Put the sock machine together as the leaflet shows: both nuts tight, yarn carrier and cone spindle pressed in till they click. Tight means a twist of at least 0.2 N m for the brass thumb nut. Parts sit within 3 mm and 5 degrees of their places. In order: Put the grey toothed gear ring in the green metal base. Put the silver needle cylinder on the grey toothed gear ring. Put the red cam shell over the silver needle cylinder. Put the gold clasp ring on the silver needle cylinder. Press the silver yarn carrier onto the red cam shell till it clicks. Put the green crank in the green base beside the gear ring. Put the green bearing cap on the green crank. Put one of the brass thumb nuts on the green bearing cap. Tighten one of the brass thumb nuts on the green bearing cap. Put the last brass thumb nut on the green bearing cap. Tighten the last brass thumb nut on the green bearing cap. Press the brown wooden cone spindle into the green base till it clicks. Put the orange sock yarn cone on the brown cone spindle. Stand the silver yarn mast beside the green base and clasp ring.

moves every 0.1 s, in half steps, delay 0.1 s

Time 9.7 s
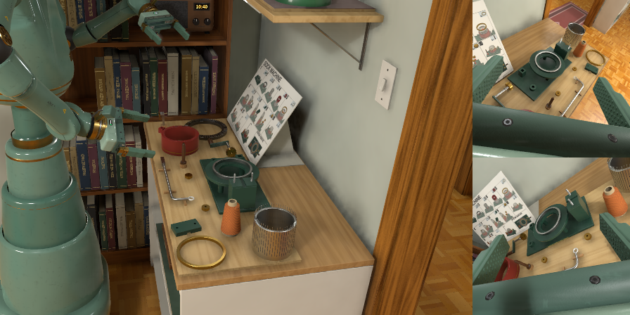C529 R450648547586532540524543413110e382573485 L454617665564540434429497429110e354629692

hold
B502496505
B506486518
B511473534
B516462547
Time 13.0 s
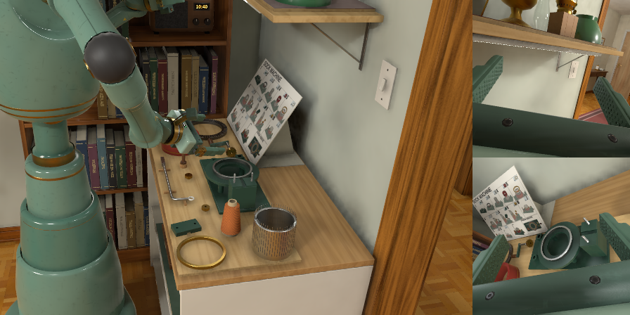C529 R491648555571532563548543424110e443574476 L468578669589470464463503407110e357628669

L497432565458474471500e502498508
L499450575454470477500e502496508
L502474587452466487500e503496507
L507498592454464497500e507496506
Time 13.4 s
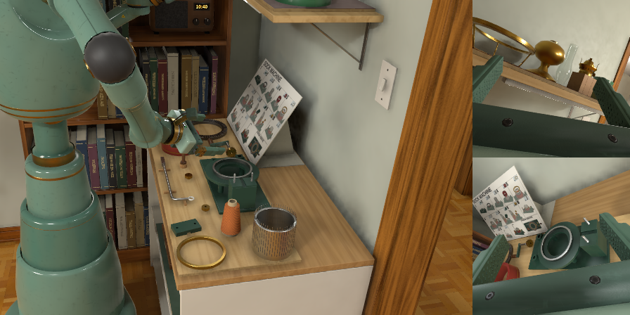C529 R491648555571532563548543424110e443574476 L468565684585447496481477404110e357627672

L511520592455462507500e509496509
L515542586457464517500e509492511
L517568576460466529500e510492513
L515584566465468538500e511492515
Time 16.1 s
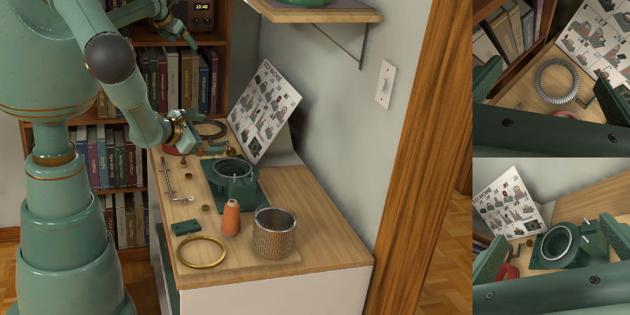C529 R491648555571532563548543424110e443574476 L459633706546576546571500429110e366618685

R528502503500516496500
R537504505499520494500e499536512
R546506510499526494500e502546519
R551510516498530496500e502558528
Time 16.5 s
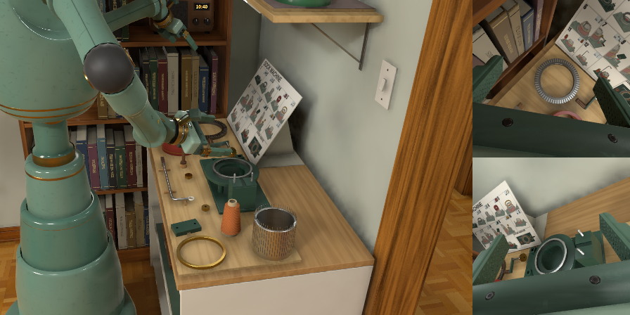C529 R497648555578530555542541419110e442579477 L459633706546576546571500429110e366618685

R552516527498530501500e506564537
R550522543495530504500e514570551
R546524562492528510500e521572565
R536524585490520518500e529564579
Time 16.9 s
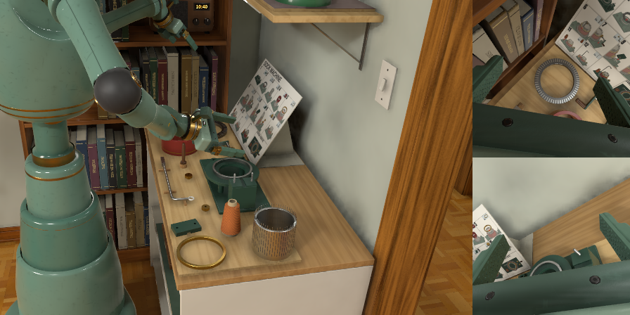C529 R510653563589531533519539410110e443593486 L459633706546576546571500429110e366618685

R526520611488512523500e541558594
R515508634486500526500e548546606
R499496657483488530500e553530616
R484480668480478529500e556512624
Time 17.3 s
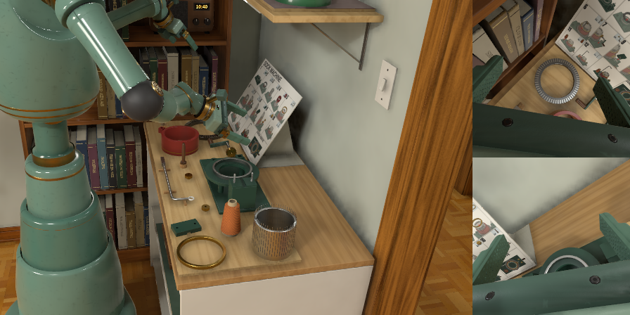C529 R515656589584549524508532406110e452606506 L459633706546576546571500429110e366618685

R468462675478468528500e556496628
R455448670478460523500e552480624
R444438657478454519500e544464616
R435430642478452514500e538454608
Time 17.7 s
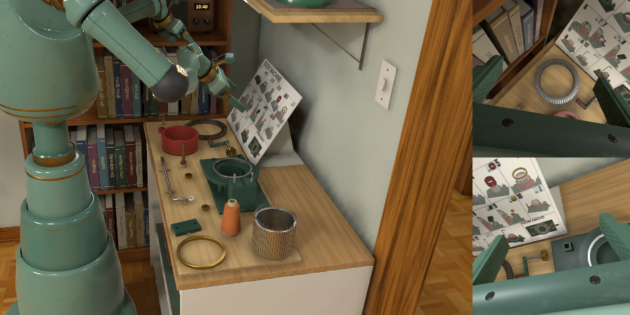C529 R508647627566568533528518406110e463606534 L459633706546576546571500429110e366618685

R431432617478452510500e530452594
R433434599479454507500e522452582
R440442576482460504500e516454568
R449452556486468502500e509458553
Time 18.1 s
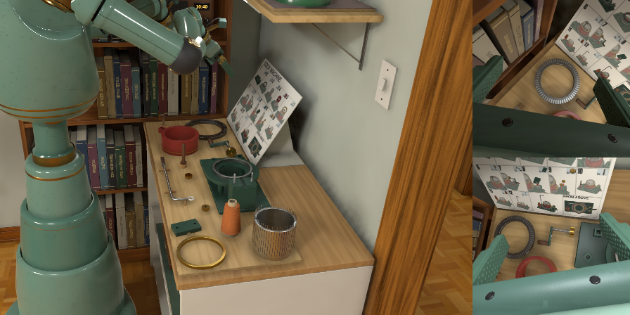C529 R494632652549577540558505419110e470596556 L459633706546576546571500429110e366618685

R462466537489476501500e506470537 L499498498
R477478522494486501500e503482521
R489492509498494501500
hold
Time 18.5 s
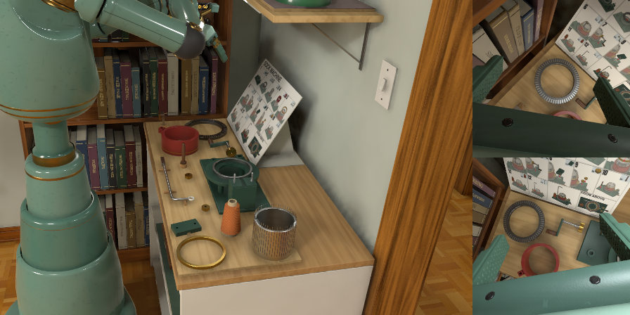C529 R486626660542581541570499429110e472589565 L459633706546576546571500429110e366618685

R499500498
hold
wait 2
L500500500
R500506500e502504499 L500506500e501502506
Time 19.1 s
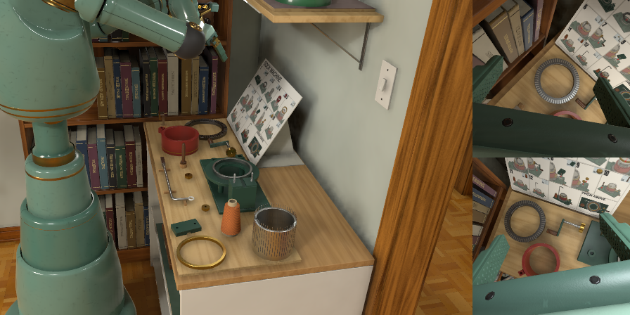C529 R486626660542580542571500429110e472589565 L459633706546576546571500429110e366618685

R500516500e504512500 L499514498e499510512
R500524500e504522500 L499524498e499520512
R500532500e506530499 L500532500e501528511
R499540498e506538499 L500540500e499534512
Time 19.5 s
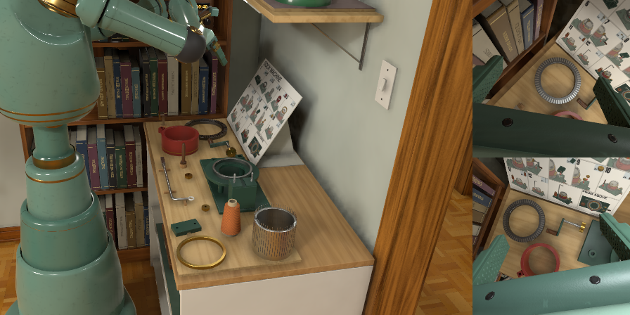C529 R486630660542580542570500429110e472592566 L459638706546576546571500429110e366620686

R499548498e504542500 L500548500e497538512
R500552500e504544500 L500552500e497538512
R500544500e504542500 L499546498e500538509
R500538500e504540500 L499538498e501538506
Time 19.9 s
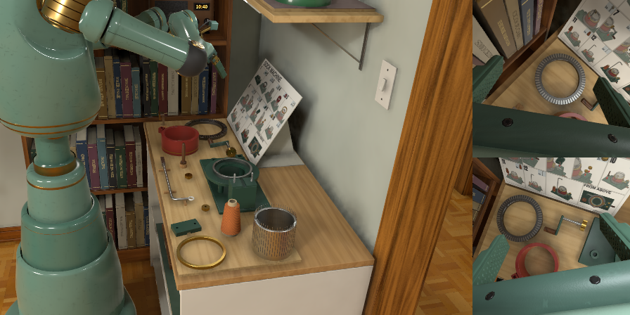C529 R486642660542581542571500429110e473601565 L459649706546576546571500430110e365629689

R500538500e505538502 L500536500e502538508
R500540500e507540501 L500540500498500501500e502538508
R500538500e507540501 L500540500e502540505
R499538498e507542501 L499540498e501540506
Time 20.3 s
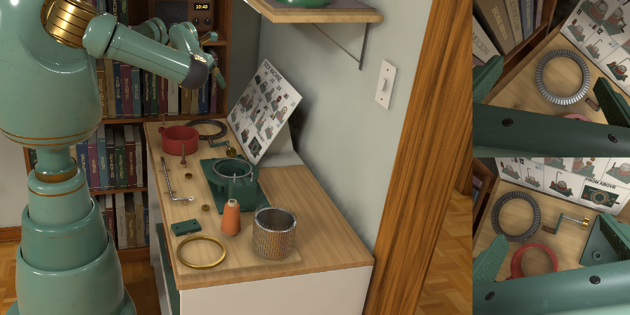C529 R487650660542580542570500429110e474610566 L459658706546576546571500430110e365637691

R499542498e507542501 L499540498e500540509
R500540500e507542501 L500540500e502542508
R500540500e508542503 L498540501e501542506
R498542501e507544501 L498542501e499542507
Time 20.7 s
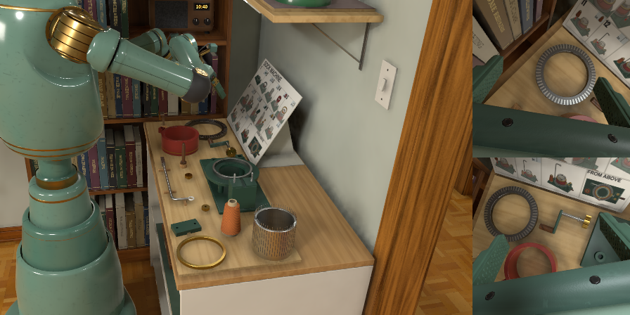C529 R487659660542580542570500429110e476619566 L459667706546576546571500430110e366646692

R498540501e508542503 L500540500e502540508
R499538498e508542503 L500538500e503540507
R501540497e509542500 L499538498e502540508
R500540500e510542502 L499538498e502540508
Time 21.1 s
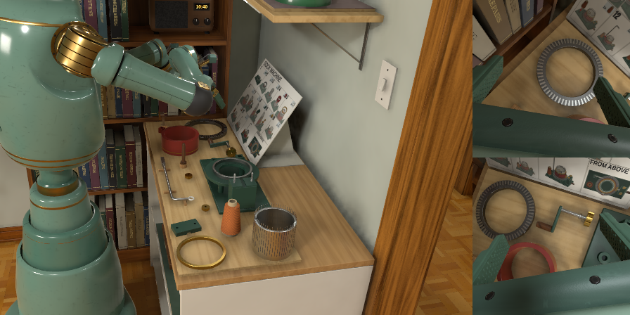C529 R486669660542580542570500429110e478629566 L459676707546576546571500430110e366655694

R498538501e511542504 L500540500e503542507
R498538501e511542504 L500540500e503542507
R500538500e510542502 L500538500e502540508
R499540498e510542502 L499538498e502540510
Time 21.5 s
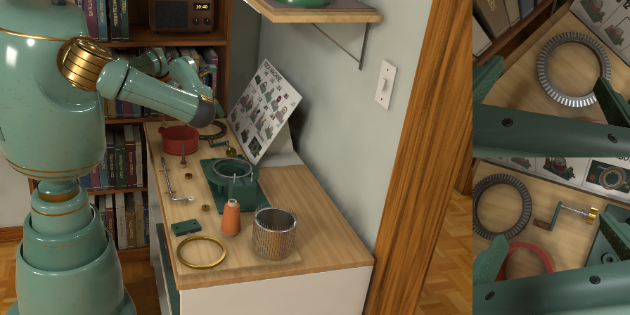C529 R486678660542580542571500429110e480638567 L459685706546576546571500430110e366665696

R499538498e512540503 L499538498e502540510
R499536498e512540503 L500536500e503540512
R500530500e513538505 L500530500e505540511
R500522500e513532505 L500522500e505534511
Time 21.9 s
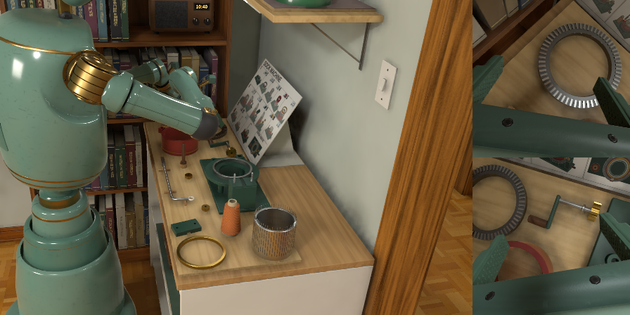C529 R487686660542580542571500429110e482647567 L459694706546576546571500430110e367673698

R498512501e509518505 L498512501e502520510
Le501504506
R497500499 L499498498502502499500
hold
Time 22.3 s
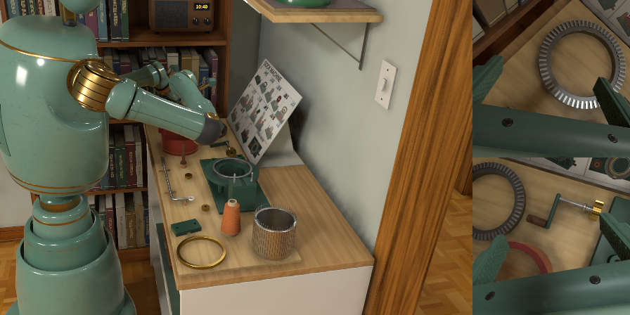C529 R487688660542580542571500429110e484651568 L459696707546576546571500430110e368678700

L499502498500500500500
hold
R500500500500500500460 L501500497500498500460
R507506510502496499460 L504498485500496500460
